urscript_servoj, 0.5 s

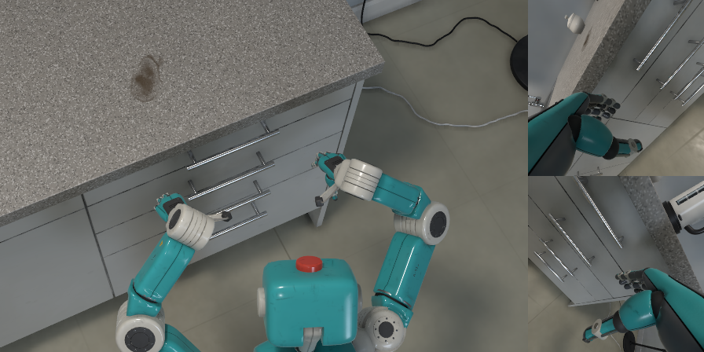R joints 128 52 -54 104 -96 114 -133, 385 -183 825, 0 0 -100, 100 0 0, 63, tips 10 -8 81, 14 69 82, 3 70 83, -8 70 80, -19 69 68. L joints 146 32 -71 82 86 -108 50, 411 107 874, 0 0 -100, -100 0 0, 45, tips 10 -4 82, 14 -58 83, 3 -59 83, -8 -59 80, -19 -60 71. Torso joints 8. Camera -173 316 2328, 37 -24 -90, -44 -89 6
servoj([2.2369, 0.9130, -0.9341, 1.8185, -1.6796, 1.9811, -2.3201]) # right
rq_move(0) # right
set_thumb([0.010, -0.008, 0.081]) # right
set_index([0.014, 0.069, 0.082]) # right
set_middle([0.003, 0.070, 0.083]) # right
set_ring([-0.008, 0.070, 0.080]) # right
set_little([-0.019, 0.069, 0.068]) # right
servoj([2.5473, 0.5619, -1.2379, 1.4395, 1.5081, -1.8914, 0.8658]) # left
rq_move(74) # left
set_thumb([0.010, -0.004, 0.082]) # left
set_index([0.014, -0.058, 0.083]) # left
set_middle([0.003, -0.059, 0.083]) # left
set_ring([-0.008, -0.059, 0.080]) # left
set_little([-0.019, -0.060, 0.071]) # left
set_torso([0.008])

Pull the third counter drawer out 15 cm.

servoj([2.2349, 0.9142, -0.9340, 1.8208, -1.6795, 1.9798, -2.3193]) # right
servoj([2.3094, 0.5431, -1.4122, 1.8737, 1.1641, -1.6078, 1.2931]) # left
rq_move(212) # left
set_thumb([0.012, -0.032, 0.076]) # left
set_index([0.014, -0.042, 0.081]) # left
set_middle([0.003, -0.047, 0.082]) # left
set_ring([-0.008, -0.052, 0.080]) # left
set_little([-0.018, -0.053, 0.072]) # left
